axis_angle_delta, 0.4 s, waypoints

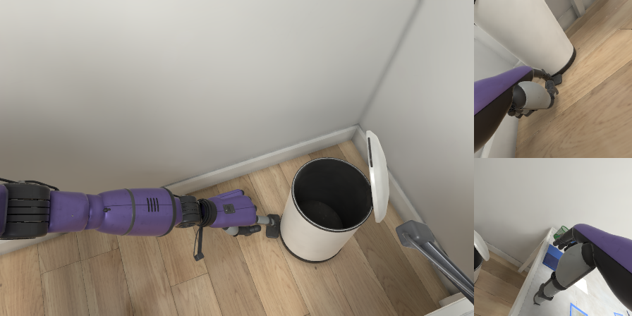R 958 -34 848, 21 0 -98, 98 0 21, 168, tips 26 -19 216, 37 182 218, 7 183 219, -22 184 213, -49 181 180. L 785 470 14, 13 6 -99, -99 7 -13, 0, tips 57 -136 165, 52 -199 208, 9 -70 112, -17 -66 103, -38 -66 95. Camera 581 31 1348, 19 47 -86, 94 -35 1

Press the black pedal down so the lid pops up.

right position: 0.1 0.0 -0.1; rotation: -0.59 0.77 -0.24 0.1
left position: -0.4 -0.2 0.6; rotation: 0.92 -0.39 0.00 1.0; thumb: 0.0 0.0 0.0; index: -0.1 1.3 0.6; middle: 0.0 0.0 0.0; ring: 0.0 0.0 0.0; little: 0.0 0.0 0.0
